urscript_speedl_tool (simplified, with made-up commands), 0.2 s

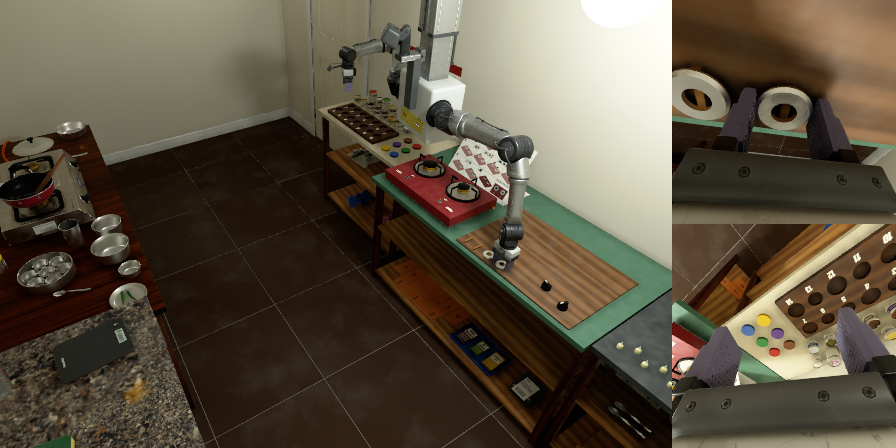R 55 1027 2510, 0 100 0, -10 0 100, 94. L 691 1356 1402, 0 100 0, 54 0 -84, 51. Base. Camera 2165, -1 63 78, 100 1 0

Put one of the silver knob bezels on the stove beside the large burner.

right: speedl(in_tool([0.000, 0.000, 0.000, 0.00, 0.00, 0.00]), a=5)
right: rq_move(0)
left: speedl(in_tool([0.003, -0.004, -0.045, 0.00, 0.00, 0.00]), a=5)
left: rq_move(126)
set_base([0.000, 0.000, 0.00])
